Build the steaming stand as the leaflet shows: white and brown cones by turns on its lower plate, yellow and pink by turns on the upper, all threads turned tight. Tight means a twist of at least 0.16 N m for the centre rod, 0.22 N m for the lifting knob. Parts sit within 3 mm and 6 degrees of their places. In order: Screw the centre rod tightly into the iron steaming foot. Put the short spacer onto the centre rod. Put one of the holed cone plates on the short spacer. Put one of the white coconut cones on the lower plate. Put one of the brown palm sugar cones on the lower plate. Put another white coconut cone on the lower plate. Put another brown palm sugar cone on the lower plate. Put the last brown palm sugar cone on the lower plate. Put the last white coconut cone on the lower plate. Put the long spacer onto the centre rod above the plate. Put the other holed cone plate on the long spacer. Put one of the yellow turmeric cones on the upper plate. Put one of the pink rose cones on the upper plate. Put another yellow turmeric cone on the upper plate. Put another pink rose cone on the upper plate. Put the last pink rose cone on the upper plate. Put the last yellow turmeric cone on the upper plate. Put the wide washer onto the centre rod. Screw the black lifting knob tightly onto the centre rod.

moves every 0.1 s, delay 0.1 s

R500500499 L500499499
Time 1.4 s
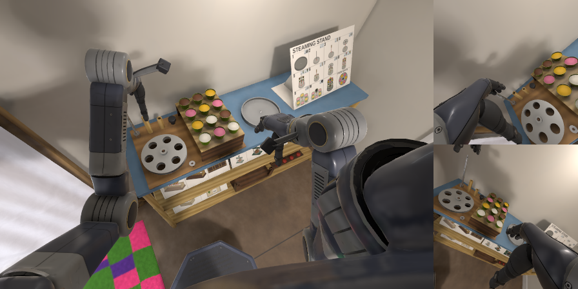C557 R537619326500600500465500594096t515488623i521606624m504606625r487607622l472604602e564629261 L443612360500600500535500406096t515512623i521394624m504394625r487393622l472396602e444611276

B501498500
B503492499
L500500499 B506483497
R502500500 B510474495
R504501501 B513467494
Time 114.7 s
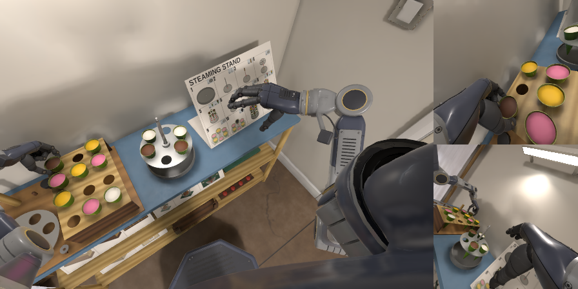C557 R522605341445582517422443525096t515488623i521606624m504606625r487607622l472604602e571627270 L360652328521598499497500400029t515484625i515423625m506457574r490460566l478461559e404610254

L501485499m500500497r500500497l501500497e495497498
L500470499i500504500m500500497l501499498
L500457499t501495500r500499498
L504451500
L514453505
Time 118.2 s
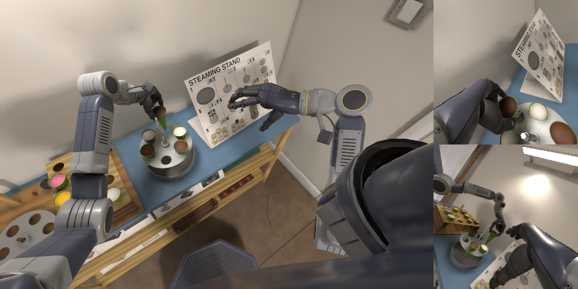C557 R522605341445582517422443525096t515488623i521606624m504606625r487607622l472604602e571627270 L450632367522597496488499401029t514484624i515424625m506457569r490459561l479460555e431612272

L500536499
L500523499
L500510499
L500503498
hold
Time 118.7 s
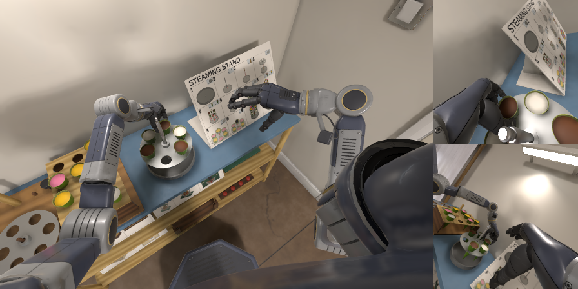C557 R522605341445582517422443525096t515488623i521606624m504606625r487607622l472604602e571627270 L450649368523597496488498401029t514484624i515424625m506457569r490459561l479460555e433616268

hold
hold
hold
L499498499
L498498499
hold
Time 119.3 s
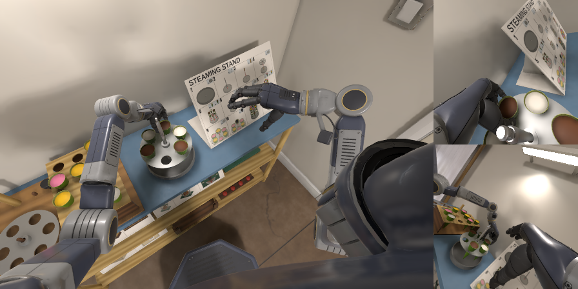C557 R522605341445582517422443525096t515488623i521606624m504606625r487607622l472604602e571627270 L450649367522597496488499401029t514484624i515424625m506457569r490459561l479460555e433616268

hold
hold
L501501499t500498500i500502500
L501502499t499500500i500501500
L501501498t500502500i500499500
Lt500503500i500497500
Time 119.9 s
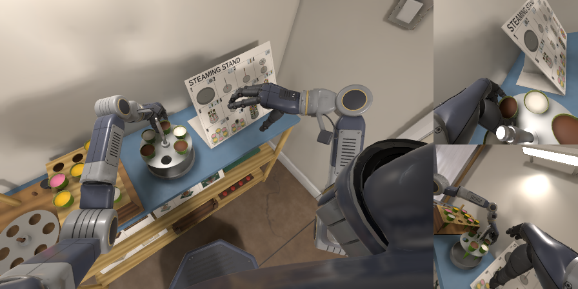C557 R522605341445582517422443525096t515488623i521606624m504606625r487607622l472604602e571627270 L450649368522597496488498401029t514484624i515423626m506457569r490459561l479460555e433616268

Lt500504500i500496500
L499496499t500507500i500492500m500500502r500500501l500500501
L498481498t501507500i500492500m500500503r500500502l500501502e494496504
L496468494m500500504l500501503
L488473479m500500503r500500502
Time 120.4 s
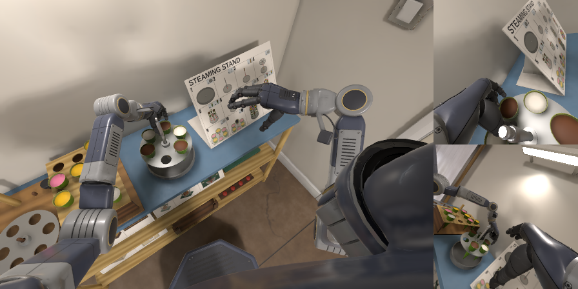C557 R522605341445582517422443525096t515488623i521606624m504606625r487607622l472604602e571627270 L450646367522597496488499401041t514492624i515415626m506457570r490459562l479460556e432616268

L480486463m500500502r500500502l500500502
L476495453r500500502
L475499451500501500500m500500501
L475501452r500501501
L476502452
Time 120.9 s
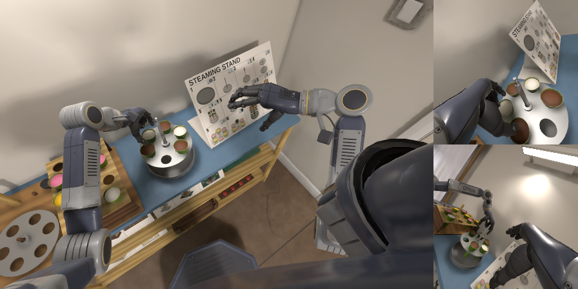C557 R522605341445582517422443525096t515488623i521606624m504606625r487607622l472604602e571627270 L440638349522597497488500401044t515494624i515413626m506457574r490459565l478461559e430623256

L475502452500500501500
L475501452
L476501452
L476502452
L475502451
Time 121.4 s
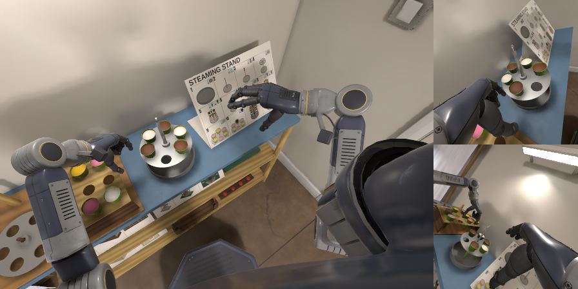C557 R522605341445582517422443525096t515488623i521606624m504606625r487607622l472604602e571627270 L427639324521598498488500401044t515494624i515413626m506457574r490460566l478461559e435629238

L477503453
L484513464500501500500
L492523476
L497518487
L499507494
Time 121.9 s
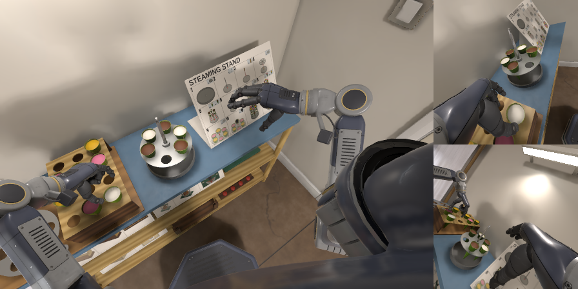C557 R522605341445582517422443525096t515488623i521606624m504606625r487607622l472604602e571627271 L417644303521598498488501401044t515494624i515413626m506457574r490460566l478461559e444631228

L500502498
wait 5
L500500499
hold
hold
L501506498t500495500i500504500
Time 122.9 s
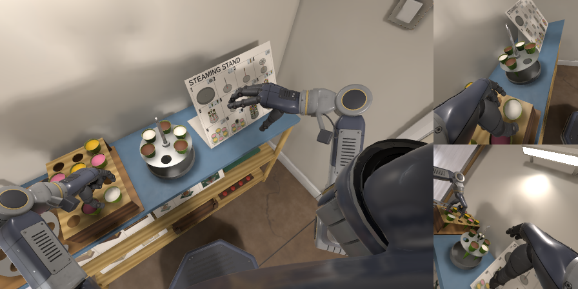C557 R522605341445582517422443525096t515488623i521606624m504606625r487607622l472604602e571627270 L417647302521598498487500401044t515494624i515413626m506457574r490460566l478461559e445631227

L503512498500500501500
L503512498t500495500i500504500
L503510499t500496500i500504500
L501506499t500496500i500505500
L501503499t500496500i500505500
